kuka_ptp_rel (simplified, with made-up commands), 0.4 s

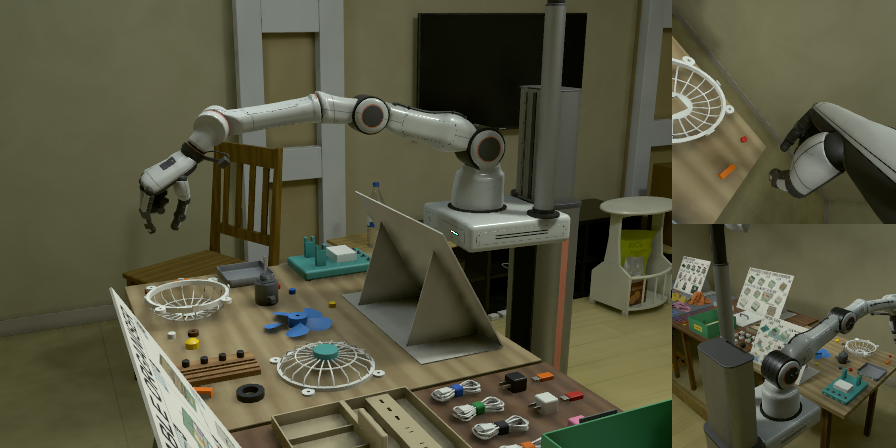R joints 2 66 31 -16 50 -32, 957 -34 162, 7 -24 -97, 97 24 1, 22, tips 21 36 177, 21 97 178, 9 62 106, -14 57 94, -30 56 84. Torso joints 583. Base. Camera 1069 1789 631, -29 -92 -26, -95 31 -1

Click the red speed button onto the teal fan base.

PTP_REL {A1 -0.78, A2 0.05, A3 5.30, A4 16.03, A5 -11.66, A6 -31.38}
GRIP(21.7)
